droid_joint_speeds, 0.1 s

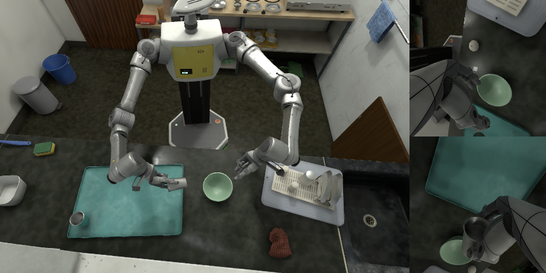R joints 59 34 -18 57 -108 100 -55, 751 -143 177, 17 89 -42, -20 -39 -90, 50, tips 13 17 134, 26 84 135, 6 83 135, -11 47 60. L joints 85 46 -78 50 -59 88 -23, 752 146 223, 34 -70 -63, 69 -27 67, 72, tips 11 -7 134, 26 -95 136, 7 -95 136, -11 -43 71. Torso joints 702. Base. Camera 1092 -23 1137, -51 4 -86, 9 100 -1

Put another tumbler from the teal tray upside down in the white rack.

[-0.04, -0.42, 0.21, -0.18, 0.18, -0.23, 0.20, 0.67, -0.010, 0.000, 0.000, 0.000, 0.000, 0.000, 0.000, 0.000, 0.000, 0.000, 0.000, 0.000, -0.01, 0.02, 0.02, 0.04, 0.01, -0.02, 0.01, 0.31, 0.000, 0.000, 0.000, 0.000, 0.000, 0.000, 0.000, 0.000, 0.000, 0.000, 0.000, 0.000, -0.005, 0.000, 0.000, 0.00]
